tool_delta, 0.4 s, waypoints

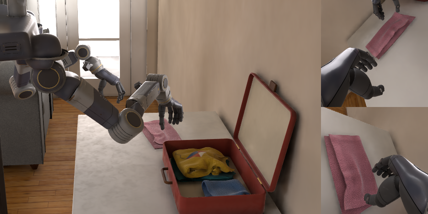R 42 780 1893, 0 100 0, 50 0 87, 57, tips 15 11 124, 21 83 125, 4 83 125, -13 84 122, -27 86 110. L -199 736 2042, 0 100 0, -100 0 2, 50, tips 14 -15 124, 21 -79 125, 4 -80 125, -13 -79 121, -28 -82 109. Base. Camera 858, 1 35 94, 100 -2 0

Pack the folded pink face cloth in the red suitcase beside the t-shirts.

R528520512500502450502t500499500i500501500m500500500r500501500l500499500 L500500500500500500501t500500500i500500500m500500500r500500500l500500500 B500500500
